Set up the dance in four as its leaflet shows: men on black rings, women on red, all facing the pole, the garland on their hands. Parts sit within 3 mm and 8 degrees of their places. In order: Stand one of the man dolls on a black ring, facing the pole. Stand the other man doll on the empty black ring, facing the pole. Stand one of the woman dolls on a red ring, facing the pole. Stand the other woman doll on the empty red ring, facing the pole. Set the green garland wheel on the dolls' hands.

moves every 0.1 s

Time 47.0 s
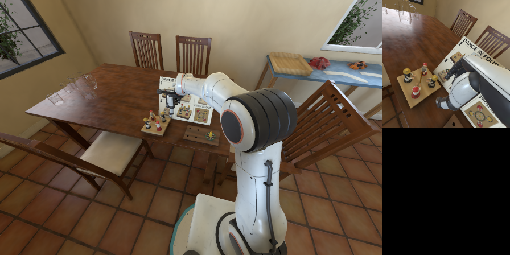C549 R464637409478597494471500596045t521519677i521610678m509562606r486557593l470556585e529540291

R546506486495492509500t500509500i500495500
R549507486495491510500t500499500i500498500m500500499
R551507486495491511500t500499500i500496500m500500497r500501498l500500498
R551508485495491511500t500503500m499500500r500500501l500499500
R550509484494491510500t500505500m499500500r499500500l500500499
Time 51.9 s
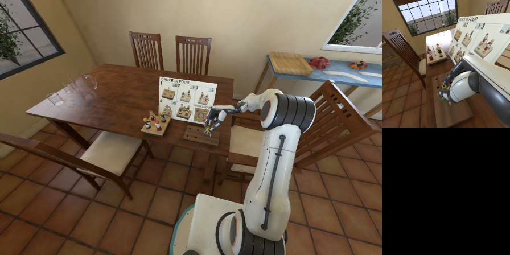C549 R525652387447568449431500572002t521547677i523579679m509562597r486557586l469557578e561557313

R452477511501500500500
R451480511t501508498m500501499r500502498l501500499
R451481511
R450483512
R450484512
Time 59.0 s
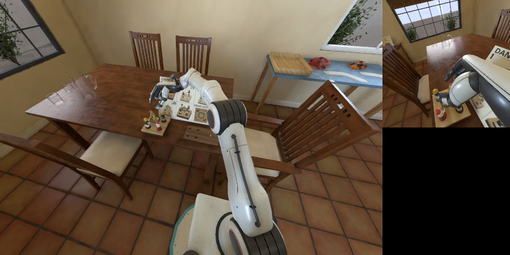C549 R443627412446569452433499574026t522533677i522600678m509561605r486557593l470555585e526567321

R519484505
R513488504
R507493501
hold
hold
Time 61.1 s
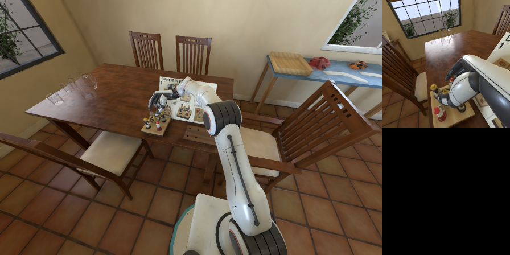C549 R437642410448571453433500574029t522531677i522602678m508562605r486557593l470555585e523570322

R501506498t500507500i500495500
R501513498i499494500
R500515498t499506500i499494500
R500513499t499505500i499494500
R501508499500500500500t500505500i500493500
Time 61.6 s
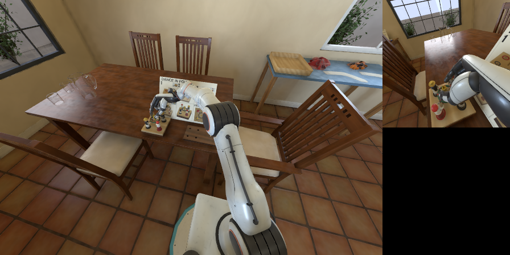C549 R437649410448571453433500574015t521541677i521594679m508561605r486557593l470555585e523572323

R501504499t500505500i500493500
Rt500505500i500493500
Rt500505500i501493500
Rt500506499i501493499
R501499499t500501499i501493499
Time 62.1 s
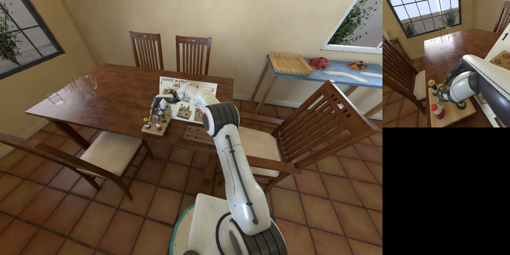C549 R437650410448571453433500574005t521547677i523584679m508562605r486557593l470555585e522573324

Ri501494500
Rt500502500i499500500
R500498499500497500500t501507499i500498499m500500499r500500499l500500498
R500498499500493500500t501508498i500497498m501500495r500500496l501500496
R499499500500490500500t501507498i501495498
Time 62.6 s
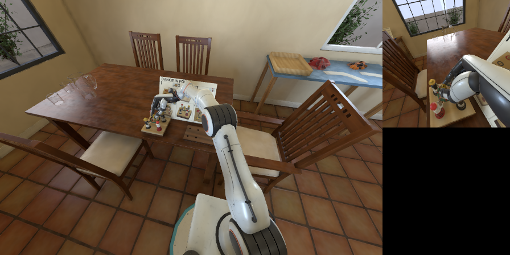C549 R437650410450571450429500571003t521548677i523581678m509562604r486557592l470555583e522576325

R499499500500489500500m500500495r499500496l501501496
R500498500500491500500t500506499m500500496r499500496l501501496
R500498499500494501500m500500496r500500496l500501497
R501498499500497501500m500500496r500501497l500501497
R501499499
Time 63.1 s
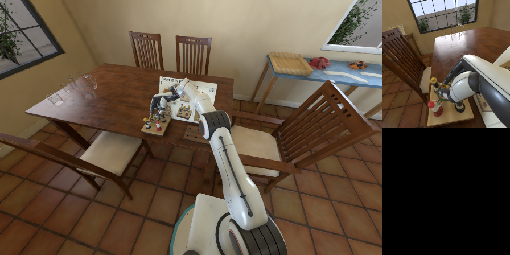C549 R437649410458571444420500560002t521548677i523581678m509562596r486558585l470557577e521587330

Rm500501498r500502498
hold
R500499499500499500500
R500498499500497500500
R500499499500495500500
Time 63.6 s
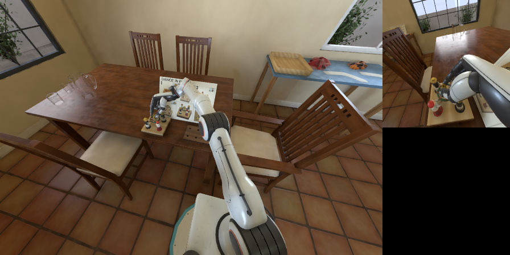C549 R437649410459571442419500558003t521548677i523581678m509563595r486559584l470557576e520590331

R500498499500495500500
R500499499500496500500
hold
R501499498500499501500
hold
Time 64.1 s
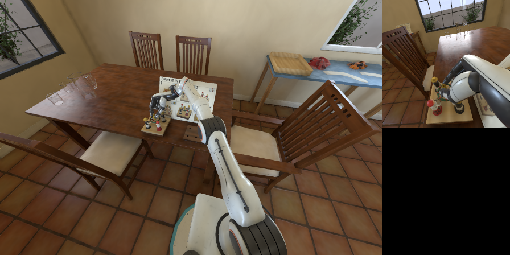C549 R437650409462571440416500554003t521548677i523581678m509563595r486559584l470557576e520599333

hold
Rt500504499i501496499
Rt500501500i500499500
Rt500499500i500501500
Rt500499500i500501500
Rt500498500i500502500
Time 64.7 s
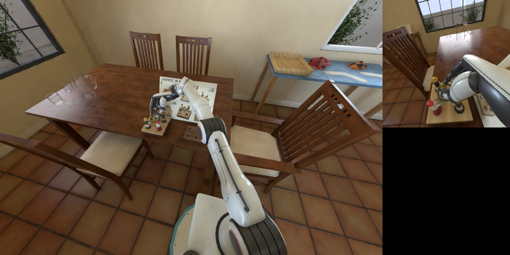C549 R437650410462571440416500554005t521547677i523583678m509563595r486559584l470557576e520599333

Rt500497500i499503500
Rt500495500i499506500m500500502r500499502l500500501
Rt500490500i499511500m500500503r500498504l501498503
Rt500489500i499514500r500498507l501497504
Rm500500503r500499506l501498504
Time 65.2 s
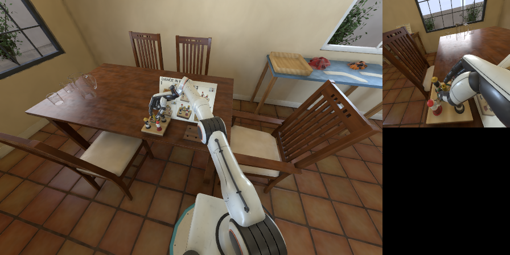C549 R437650410462571440416500554020t521537677i522594678m509563597r486557588l470555579e520599333

Rm499500503r499501504
Rm499500503r499500503l500500502
Rm500500503l500500502
Rm500500503l500500502
R501497499m500500503r500500501l500501502
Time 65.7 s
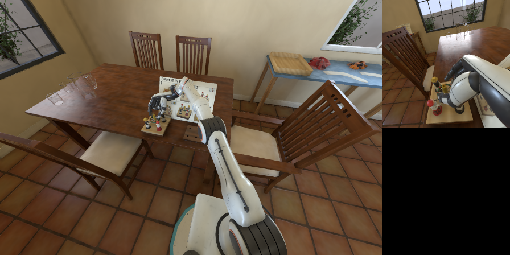C549 R437650410462571440416500554027t521533677i522600678m509563602r486557593l470555583e520599333

R501489498m500500503
R501479498
R502466498m500499502
R506458497
R518458493
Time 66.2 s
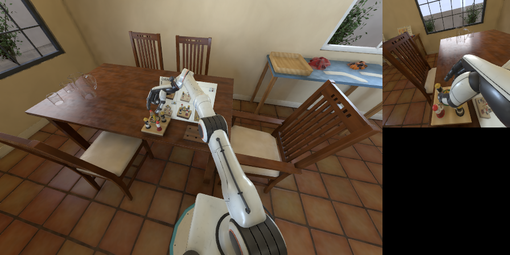C549 R439634409462571441416500554027t521533677i522600678m509562605r486557594l469555584e520595333

R529464490
R535472489
R534480489
R527486491
R518490493
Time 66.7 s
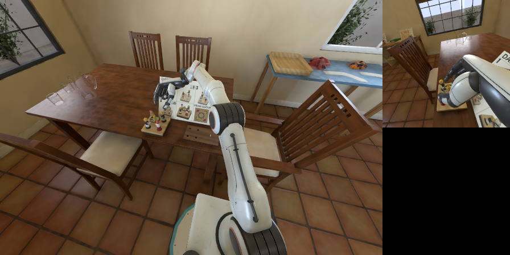C549 R454623405461571441416499554027t521533677i522600678m509562605r486557594l469555584e528574326

R510495496500499499500
hold
hold
hold
hold
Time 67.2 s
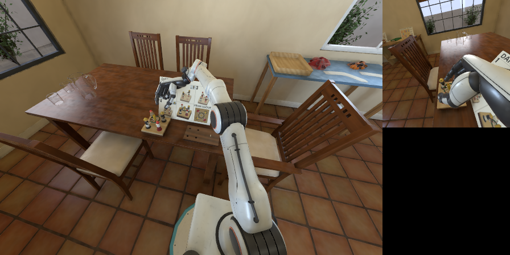C549 R456622404462571441416500554026t521533677i522600678m509562605r486557594l469555584e529573326

hold
hold
hold
hold
hold
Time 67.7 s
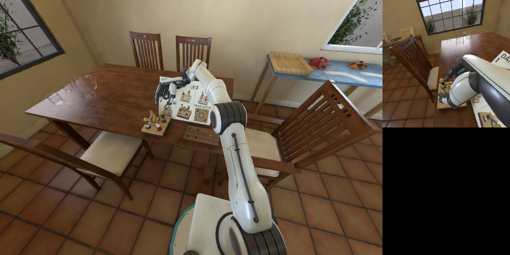C549 R456622404462571441416500554026t521533677i522600678m509562605r486557594l469555584e529573326

hold
hold
hold
hold
hold
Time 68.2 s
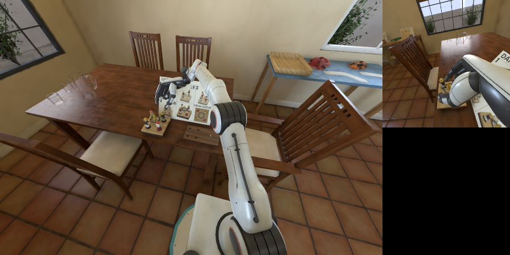C549 R456622404462571441416500554026t521533677i522600678m509562605r486557594l469555584e529573326

done
